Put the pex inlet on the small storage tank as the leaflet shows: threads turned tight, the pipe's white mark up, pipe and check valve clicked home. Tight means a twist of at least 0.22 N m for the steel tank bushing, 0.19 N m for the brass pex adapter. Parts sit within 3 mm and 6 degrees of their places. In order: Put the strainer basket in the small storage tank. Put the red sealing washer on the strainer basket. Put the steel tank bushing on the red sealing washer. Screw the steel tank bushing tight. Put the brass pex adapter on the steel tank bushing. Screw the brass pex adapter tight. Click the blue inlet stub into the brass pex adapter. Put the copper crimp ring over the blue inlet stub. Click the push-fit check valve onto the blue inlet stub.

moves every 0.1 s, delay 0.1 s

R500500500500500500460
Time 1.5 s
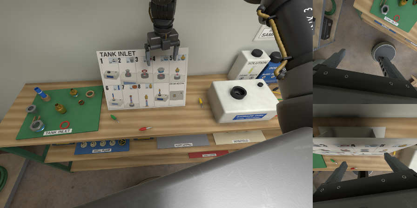C555 R507601380500600500596500529110e556516346 L349569267500600500596500529110e365488207

R505501496500498500460
R513503489500496500462
R523505481500492500500
R531507474500487500500
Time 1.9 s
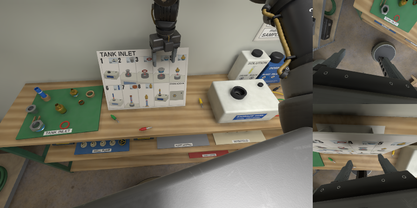C555 R511602376500600500594500534066e563516346 L349569268500600500596500529110e365488207

R533507472500486501500
R529507475500488500500
R522506481499491500500e523499496
R515504487499494500500
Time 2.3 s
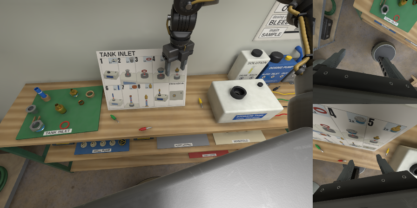C555 R522605366500600501587500549066e574516345 L349569268500600500596500529110e364488207

R509502492
hold
hold
hold
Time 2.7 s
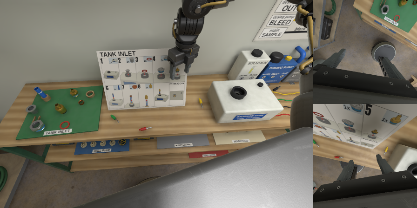C555 R525606364499600500585500552066e580516343 L349569268500600500596500529110e364488207

hold
B500500501
B500500505
B500500514
B500500524
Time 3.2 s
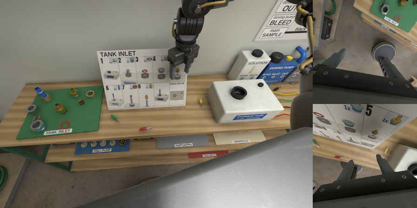C555 R525606363500600500585500552066e579516344 L349569267500600500596500529110e364488206

R499499499500499500500 L499500498 B500500534
R498499499 B500500543
B500500550
L500500499 B500500557
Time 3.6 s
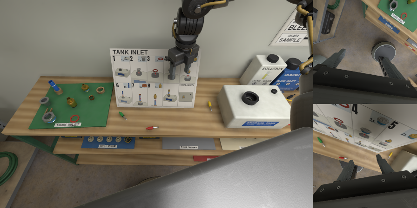C555 R525606363499600500585501553066e577516345 L349569267500600500596500529110e365488204

B500500563
R499500500 L500500499 B500500569
B500500575
B500500577
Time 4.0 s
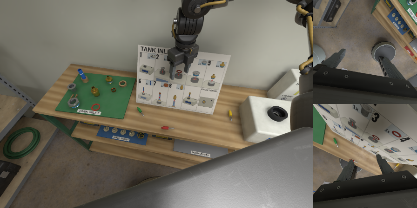C555 R525606363499600500585501553066e575516346 L349569267500600500596500529110e365488203

B500500580
L500499499 B500500580
B500500582
B500500580
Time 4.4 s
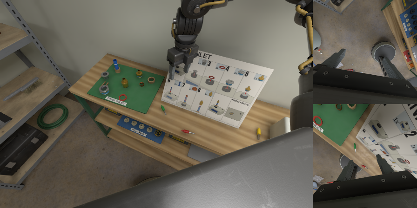C555 R525606364500600500585501553066e576516346 L349569267500600500596500529110e365488202

B500500579
B500500573
B500500569
B500500564
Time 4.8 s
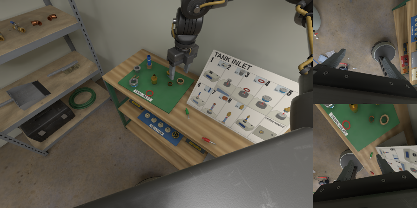C555 R525606364500600500585500553066e576516345 L349569267500600500596500529110e365488203

B500500558
R501500500 L501500501 B500500550
B500500542
R501500500 B500500534
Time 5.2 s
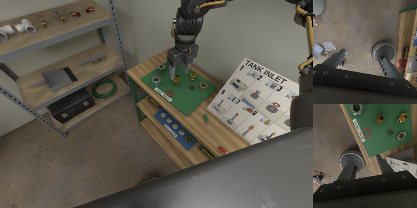C555 R525606364500600500585500553066e578516345 L349569267500600500596500529110e365489205

R502500500 B500500525
L501499501 B500500515
R502500500 B501500506
B509500501
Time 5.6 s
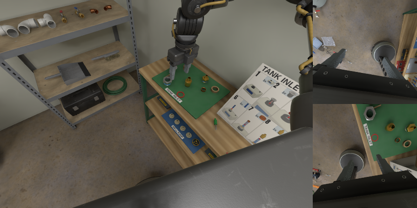C555 R525606364500600500585500553066e580516344 L349569267500600500596500529110e365488207

L501500501 B524500500
B539500500
B548500499
B549500499
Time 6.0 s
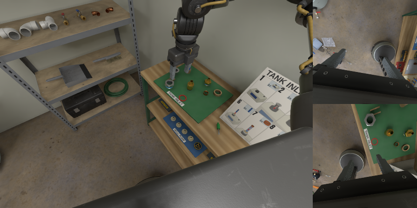C555 R525605364499600500585500553066e579516347 L349568268500600500596500529110e363488211

B543500500
B529500500
B513500500
hold
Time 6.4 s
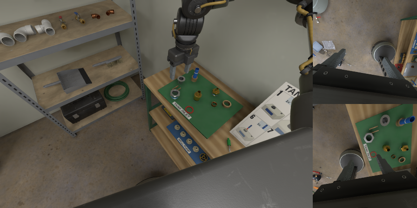C555 R525607363500600499585501553066e580516341 L350569267500600499596500529110e365488205

hold
hold
hold
hold
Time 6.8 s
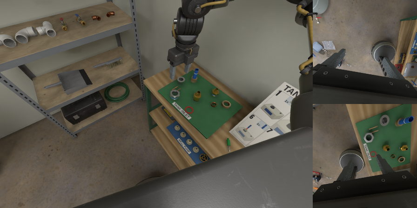C555 R525606364499600500585500553066e580516344 L349569267500600500596500529110e364488208

hold
hold
R505504510500499500500
R509511524500497500500
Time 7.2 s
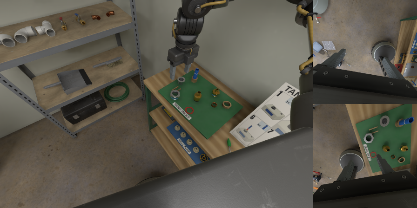C555 R525606363500600500585501553066e580516344 L349569267500600500596500529110e364488207

R514520538500495500500
R517526546500493500500
R519533550500492500500
R518537549501492500500
